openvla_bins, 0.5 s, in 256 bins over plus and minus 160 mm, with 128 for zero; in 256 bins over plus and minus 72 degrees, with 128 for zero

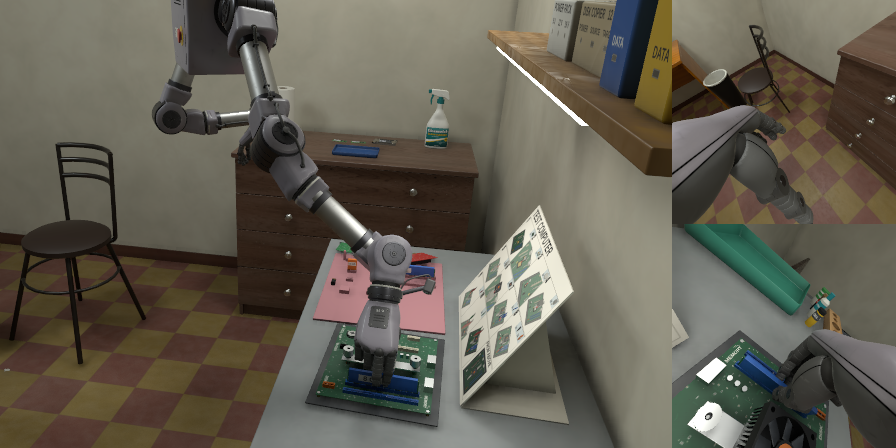R 87 281 1085, -5 90 42, -17 41 -90, 4, tips 15 36 125, 21 56 125, 5 55 126, -12 43 56, -28 41 51. L -263 -236 2065, 31 80 51, 90 -8 -43, 96, tips 15 12 123, 26 -105 124, 5 -106 125, -16 -106 122, -40 -102 103. Base. Camera 713, 4 -92 -38

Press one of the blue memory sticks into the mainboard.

130 94 113 128 128 128 35 128 124 128 128 132 128 128 133 128 128 128 129 128 128 129 128 128 128 128 128 128 255 128 128 128 128 128 128 128 128 128 128 128 128 128 128 128 128 128 128
